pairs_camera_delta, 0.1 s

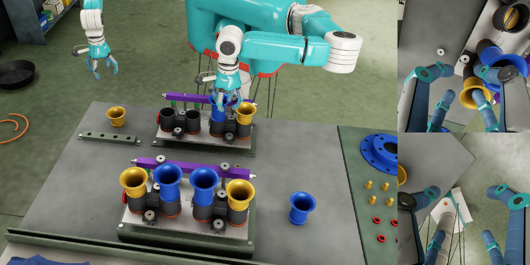R -378 -243 1374, -1 73 68, 21 -67 71, 80, tips 0 -47 123, 47 0 123, 0 47 123, -47 0 123. L 84 -90 1084, 0 72 69, -89 -32 33, 40, tips 0 27 123, 26 0 123, 0 -26 123, -26 0 123. Base. Camera 916, 0 -72 -69

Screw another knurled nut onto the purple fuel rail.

R: position x=-1 y=+0 z=+1 grip=+1 index index_x=+0 index_y=+0 index_z=+0 middle middle_x=+0 middle_y=+1 middle_z=+0 ring ring_x=+0 ring_y=+0 ring_z=+0 | L: position x=+19 y=+39 z=-4 rotation rx=+0.0 ry=+3.3 rz=+3.1 grip=-13 thumb thumb_x=+0 thumb_y=-8 thumb_z=-3 index index_x=-10 index_y=+0 index_z=-4 middle middle_x=+0 middle_y=+9 middle_z=-3 ring ring_x=+10 ring_y=+0 ring_z=-4 | base forward=+0 left=+0 turn_left=+0.0
